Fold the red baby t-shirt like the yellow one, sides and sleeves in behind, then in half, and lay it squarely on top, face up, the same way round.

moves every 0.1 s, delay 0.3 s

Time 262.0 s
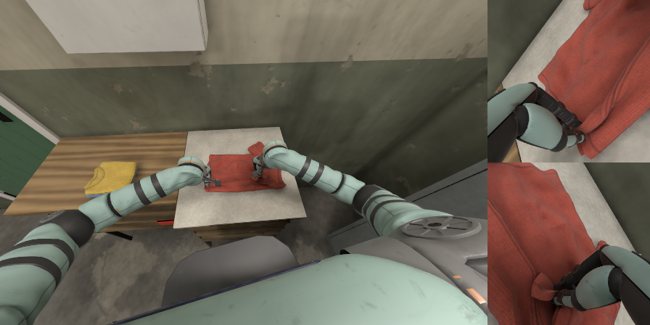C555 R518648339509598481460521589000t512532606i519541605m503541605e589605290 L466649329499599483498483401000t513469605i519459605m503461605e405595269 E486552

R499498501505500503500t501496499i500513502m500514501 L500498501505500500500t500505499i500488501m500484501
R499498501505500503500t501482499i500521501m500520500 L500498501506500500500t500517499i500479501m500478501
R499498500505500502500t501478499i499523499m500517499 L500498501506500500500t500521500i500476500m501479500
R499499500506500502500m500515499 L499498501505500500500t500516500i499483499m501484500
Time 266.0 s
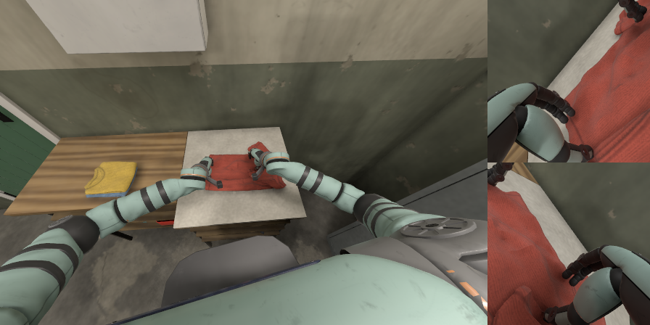C555 R514649354491598519460479589042t513512605i518566605m503566605e590608285 L466649343500598521498521402042t513488604i518434605m503434605e407599267 E486552

hold
R500495500 L500496499
R499492501499499500500 L501493498
R498490501499498499500 L502491497
R498490501499499499500 L503491497
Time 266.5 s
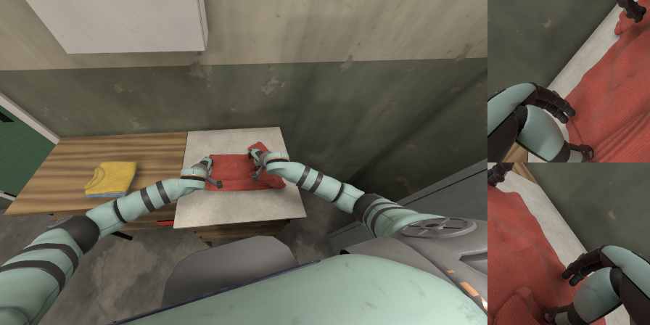C555 R514649354491598519460479589042t513512605i518566605m503566605e590608285 L466649343500598521498521402042t513488604i518434605m503434605e406599267 E486552

R497490502498499499500 L503491497
R496490503498498499500 L503491496
R495493504497495498500e499489516 L504493495
R494496504496492497500 L505496495
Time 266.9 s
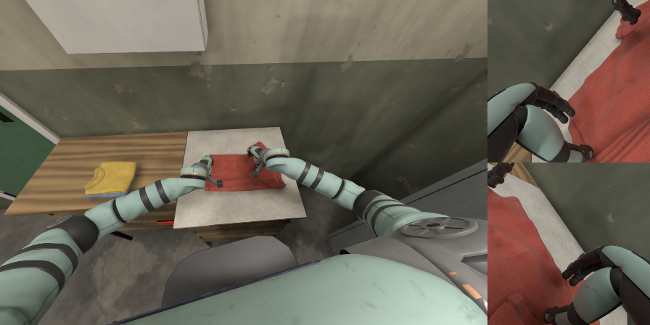C555 R513645355492598517458481589042t513512605i518566605m503566605e589606288 L467646343500598521498521402042t513488604i518434605m503434605e406598267 E486552

R491497503496490496500 L505498495
R489497503495489495500 L505498494
R487497503495488495500 L505497494
R485497503495488495500 L506497494
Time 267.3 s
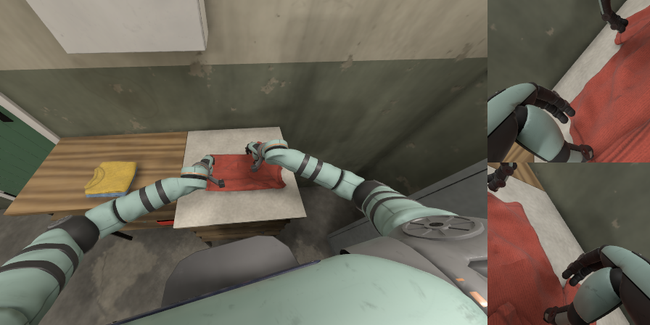C555 R511643357494599511450488586042t513512605i518566605m503566605e588601295 L469644341500598521498521402042t513488604i518434605m503434605e407599267 E486552

R483497502495488496500 L506498493e502500501
R481497501495488496500 L505498493
R480497501495489495500 L505498493
R481498501495490495500 L505499493
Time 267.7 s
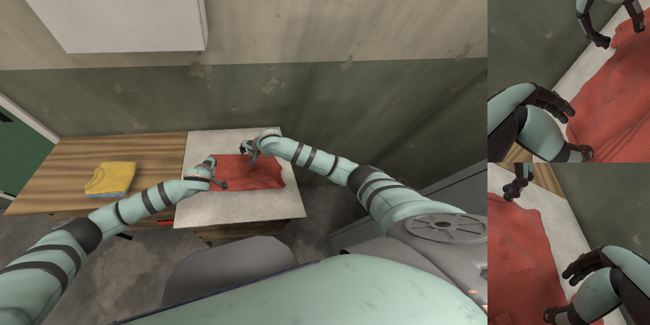C555 R505643358501600503434498575042t513512605i518566605m503566605e583595304 L472643339500598521498521402042t513488604i518434605m503434605e408600267 E486552

R481498500495491496500 L505499493
R481498500496491497500 L504498493
R483498499497492497500 L504498494
R485498499497494497500 L504498495
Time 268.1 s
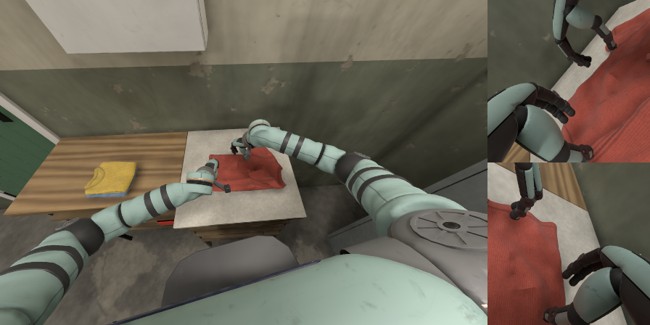C555 R496642359508600496423509563042t513512605i518566605m503566605e573591310 L474643336500598521498521402042t513488604i518434605m503434605e409602266 E486552

R487498499498495498500 L503498495
R490498499498496498500 L502499496
R494498499499497499500
hold
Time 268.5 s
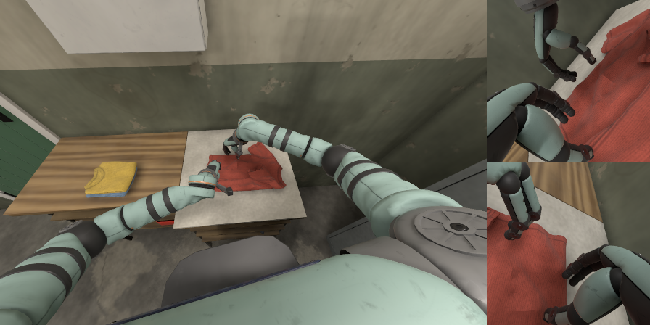C555 R489642359513599492417516554042t513512605i518566605m503566605e565589313 L476643334500598521498521402042t513488604i518434605m503434605e410603265 E486552

L501498499
hold
hold
R500498499 L500498499
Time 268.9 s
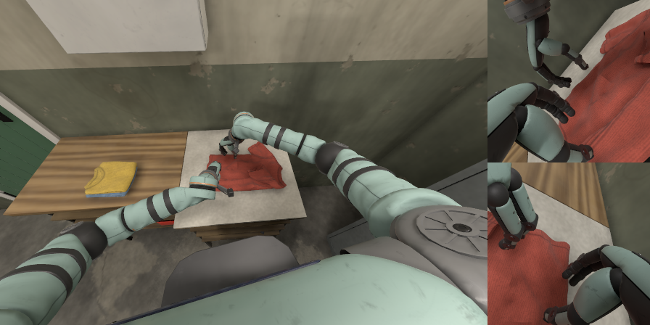C555 R487642359515598491415518550042t513512605i518566605m503566605e563589314 L476643333500598521498521402042t513488604i518434605m503434605e410603265 E486552

Re500502503 Le498503503
R500497499e502505504 Le497507504
Re503508505 L500498499e498511504
Re503508506 Le498512504
